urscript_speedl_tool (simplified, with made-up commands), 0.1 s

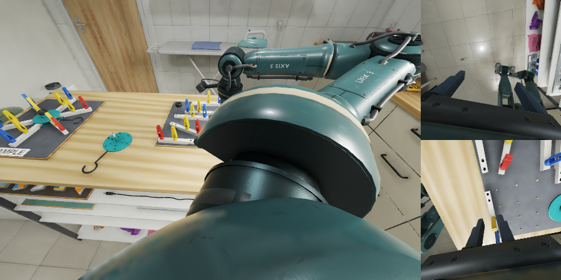R 53 349 416, -1 100 1, 7 -1 100, 30. L -374 293 -258, 0 100 0, 43 0 90, 110. Base. Head -65 45. Camera 458, 0 70 71, 100 0 0

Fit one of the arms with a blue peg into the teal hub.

right: speedl(in_tool([0.000, 0.000, 0.000, 0.00, 0.00, 0.00]), a=5)
right: rq_move(186)
left: speedl(in_tool([0.000, 0.000, 0.000, 0.00, 0.00, 0.00]), a=5)
left: rq_move(0)
set_base([0.000, 0.000, 0.00])
set_head([0.00, 0.00])
